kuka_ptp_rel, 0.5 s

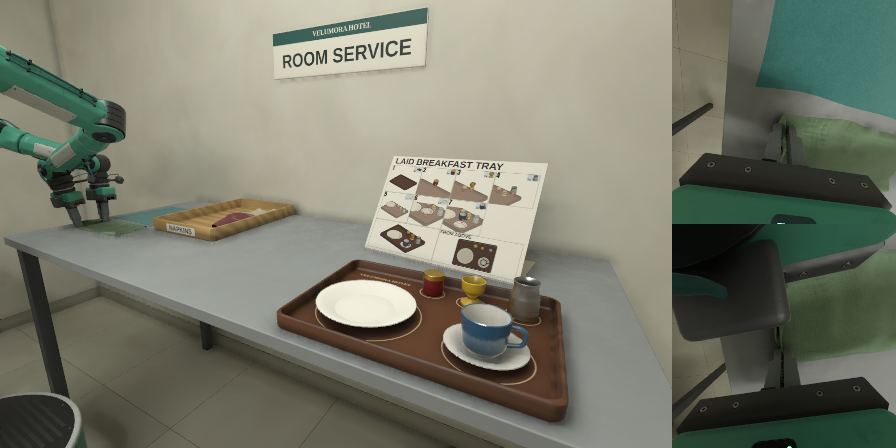R joints 66 -4 -112 82 -123 71 -87, 458 133 15, 16 -2 -99, 8 -100 4, 2. L joints 56 32 -87 87 -114 72 63, 551 139 14, -5 -7 -100, 9 -99 6, 8. Torso joints 794. Base. Camera -118 -1288 335, 83 49 -25, 51 -86 0

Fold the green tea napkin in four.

R: PTP_REL {A1 0.54, A2 0.37, A3 0.19, A4 1.05, A5 0.19, A6 0.45, A7 0.34}
R: GRIP(1.0)
L: PTP_REL {A1 0.35, A2 0.10, A3 0.14, A4 0.72, A5 0.11, A6 0.56, A7 0.46}
L: GRIP(7.5)
